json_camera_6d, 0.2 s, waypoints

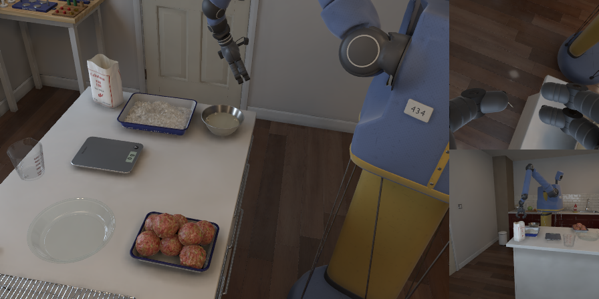R 78 -311 1753, 40 67 63, 15 63 -76, 36, tips 0 -30 159, 15 28 160, -15 29 160. Base. Camera 1890, 6 -78 -62
{"arm": {"position": [0.078, -0.311, 1.753], "rotation": [0.904, -0.399, -0.155, 0.146, 0.628, -0.764], "gripper": 0.036, "thumb": [0.000, -0.030, 0.159], "index": [0.015, 0.028, 0.160], "middle": [-0.015, 0.029, 0.160]}, "base": [0.000, 0.000, 0.000]}

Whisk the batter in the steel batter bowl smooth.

{"arm": {"position": [0.078, -0.311, 1.754], "rotation": [0.904, -0.399, -0.154, 0.146, 0.626, -0.766], "gripper": 0.036, "thumb": [0.000, -0.030, 0.159], "index": [0.015, 0.028, 0.160], "middle": [-0.015, 0.028, 0.160]}, "base": [-0.045, -0.015, 0.018]}
